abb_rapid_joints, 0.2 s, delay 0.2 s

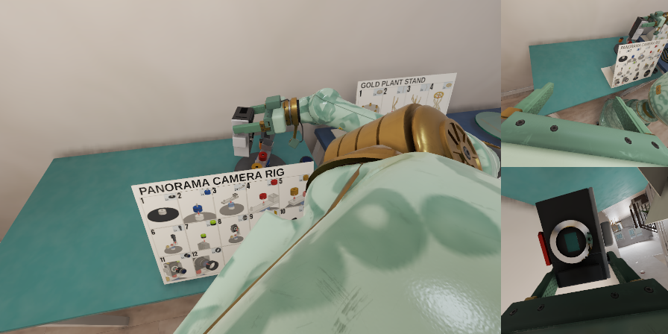R joints -50 48 49 128 124 -36 -37, 370 -405 289, 85 45 -28, -43 89 12, 82. L joints 69 67 -41 93 -91 98 -79, 490 311 410, 23 -73 -65, -96 -29 -2, 110. Torso joints 389. Base. Head -54 50. Camera 94 -63 620, 37 -52 -77, -81 -58 0
T_ROB_R: MoveAbsJ [-50.4,48.2,48.8,127.7,124.0,-35.9,-37.1], vmax, fine, tool0;
T_ROB_R: g_MoveTo 81.8;
T_ROB_L: MoveAbsJ [69.1,67.4,-41.3,93.0,-91.3,98.2,-78.7], vmax, fine, tool0;
T_ROB_L: g_MoveTo 110.0;
Set_torso [388.6];
Set_base [0.0,0.0,0.0];
Set_head [-54.3,50.5];

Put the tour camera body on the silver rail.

T_ROB_R: MoveAbsJ [-50.7,33.8,53.7,133.5,112.5,-37.7,-34.6], vmax, fine, tool0;
T_ROB_R: g_MoveTo 71.7;
T_ROB_L: MoveAbsJ [69.3,67.4,-41.3,93.0,-91.4,98.3,-78.6], vmax, fine, tool0;
Set_base [0.3,0.0,0.0];
